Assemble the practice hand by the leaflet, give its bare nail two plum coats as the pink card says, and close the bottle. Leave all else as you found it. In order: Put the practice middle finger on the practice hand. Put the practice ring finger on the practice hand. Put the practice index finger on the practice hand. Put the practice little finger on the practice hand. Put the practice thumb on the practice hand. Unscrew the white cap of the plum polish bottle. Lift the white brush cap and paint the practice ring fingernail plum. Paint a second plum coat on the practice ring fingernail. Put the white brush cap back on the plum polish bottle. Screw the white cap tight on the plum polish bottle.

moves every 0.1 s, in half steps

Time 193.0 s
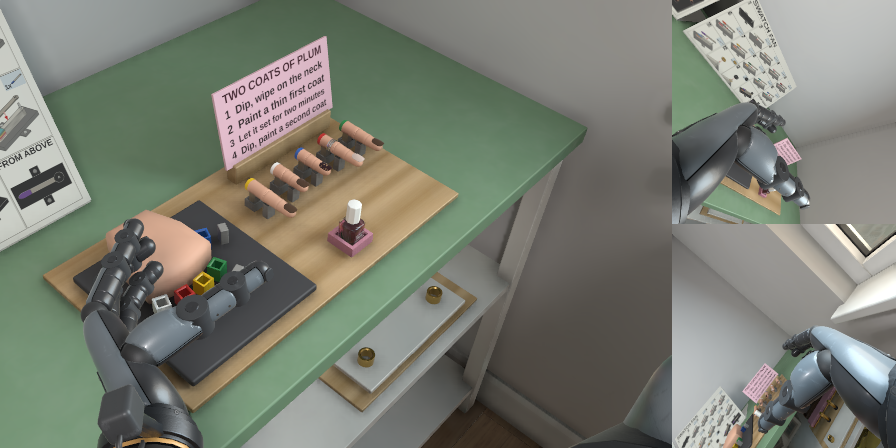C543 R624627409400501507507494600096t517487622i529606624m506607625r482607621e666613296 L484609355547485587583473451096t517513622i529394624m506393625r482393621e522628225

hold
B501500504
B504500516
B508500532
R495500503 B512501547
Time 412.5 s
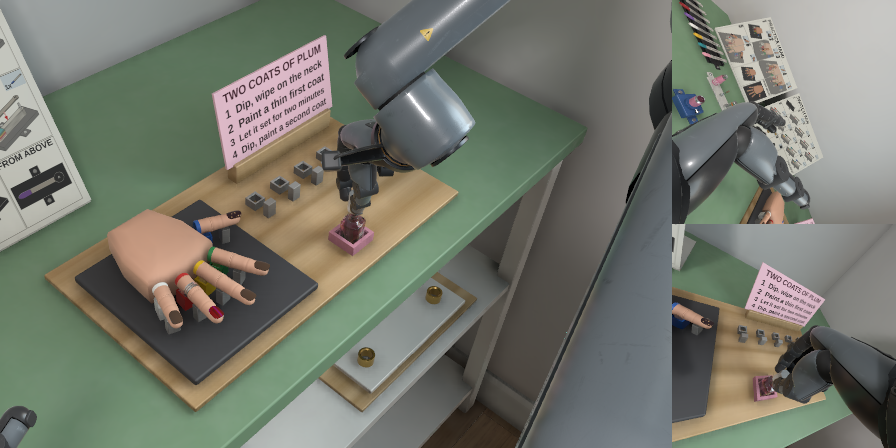C543 R520655428497600503475496597008t517534623i524558625m506559625r486543556e584544425 L449609317502485599596473494096t517513622i529394623m506393625r482393621e542628218

hold
hold
hold
hold
hold
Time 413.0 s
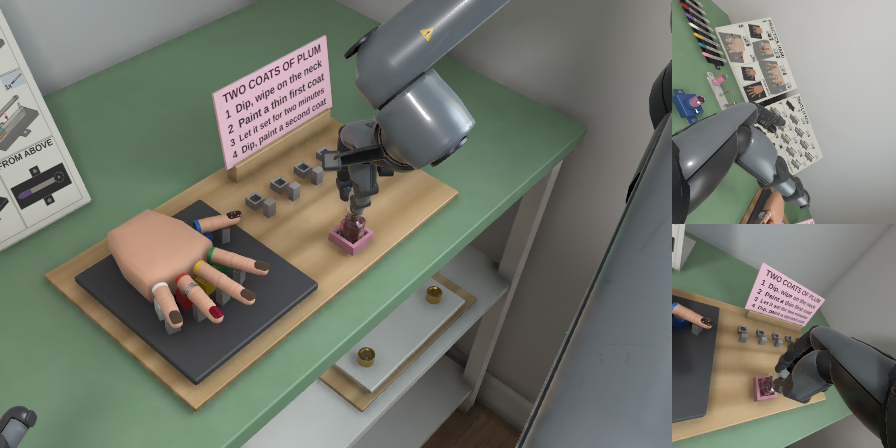C543 R520655428497600503475496597008t517534623i524558625m506559625r486543556e584544425 L449609317502485599596473494096t517513622i529394623m506393625r482393621e542628218

hold
hold
hold
hold
hold
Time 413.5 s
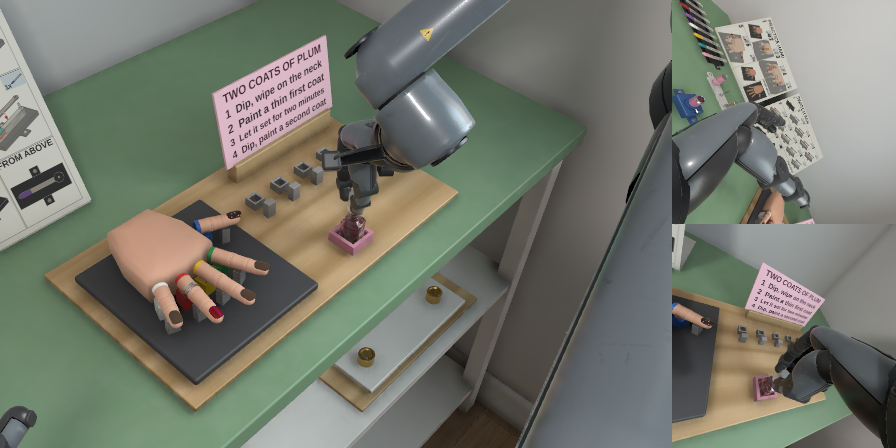C543 R520655428497600503475496597008t517534623i524558625m506559625r486543556e584544425 L449609317502485599596473494096t517513622i529394623m506393625r482393621e542628218

hold
hold
hold
hold
Ri500491497
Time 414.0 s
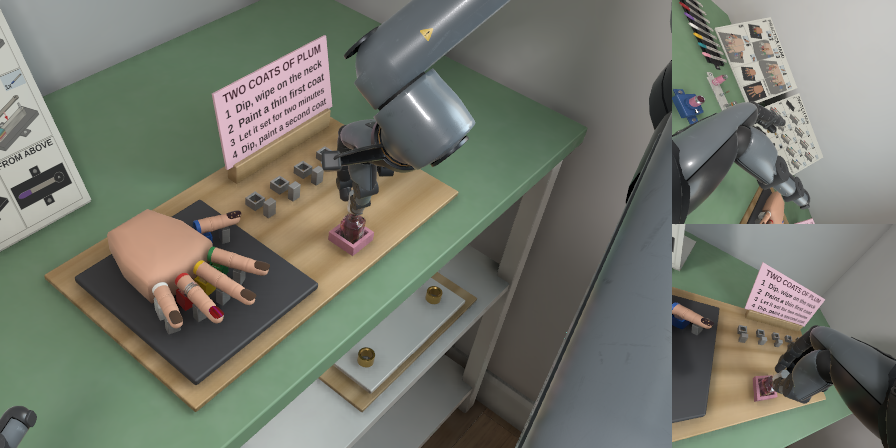C543 R520655428497600503475496597008t517534623i524558625m506559625r486543556e584544425 L449609317502485599596473494096t517513622i529394623m506393625r482393621e542628218

hold
hold
hold
hold
hold
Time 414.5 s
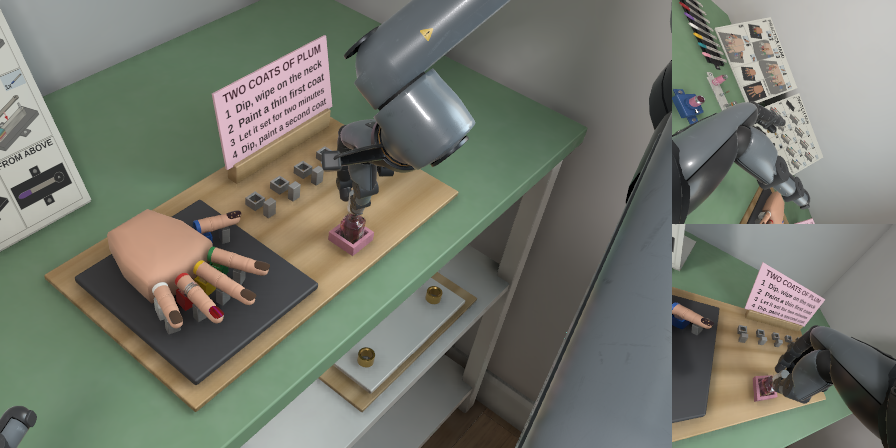C543 R520655428497600503475496597008t517534624i524558625m506559625r486543556e584544425 L449609317502485599596473494096t517513622i529394623m506393625r482393621e542628218

hold
hold
hold
hold
hold
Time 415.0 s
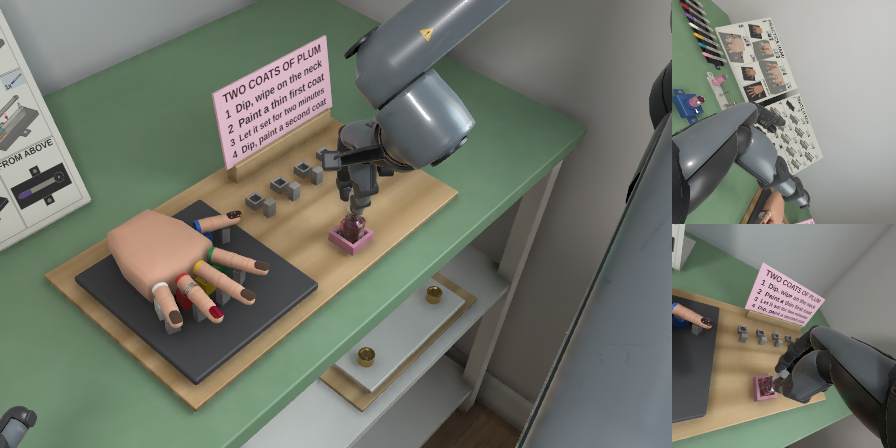C543 R520655428497600503475496597008t517534624i524558625m506559625r486543556e584544425 L449609317502485599596473494096t517513622i529394623m506393625r482393621e542628218

hold
hold
hold
hold
hold
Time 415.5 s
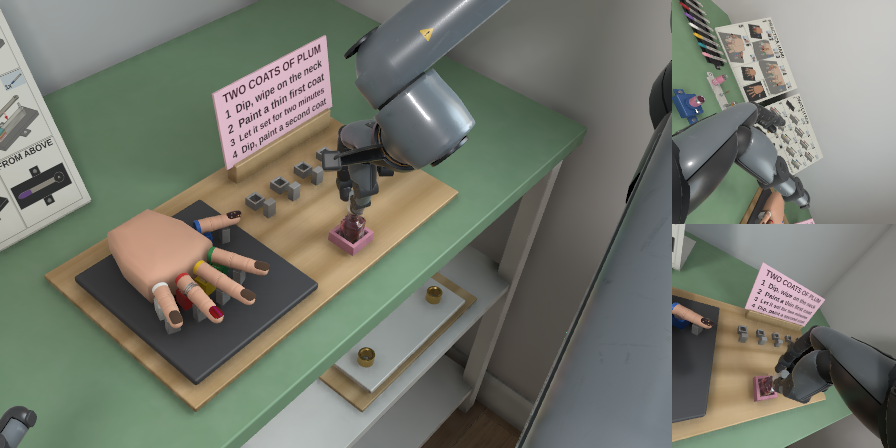C543 R520655428497600503475496597008t517534624i524558625m506559625r486543556e584544425 L449609317502485599596473494096t517513622i529394623m506393625r482393621e542628218

hold
hold
hold
hold
hold
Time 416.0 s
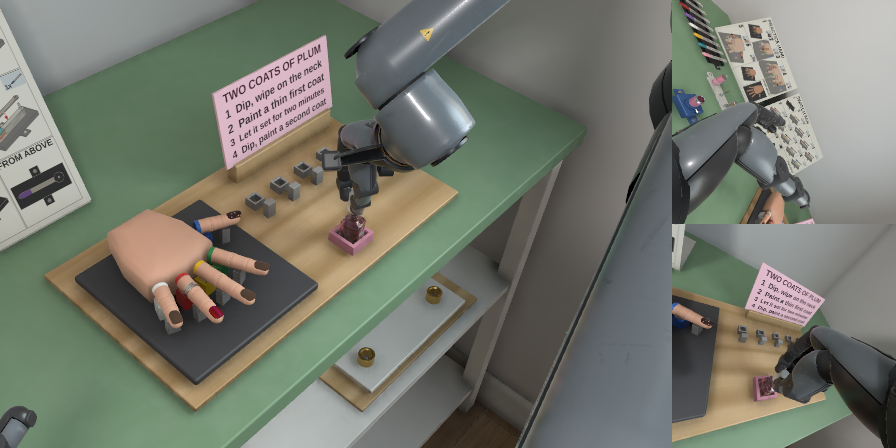C543 R520655428497600503475496597008t517534624i524558625m506559625r486543556e584544425 L449609317502485599596473494096t517513622i529394623m506393625r482393621e542628218

hold
hold
hold
hold
hold
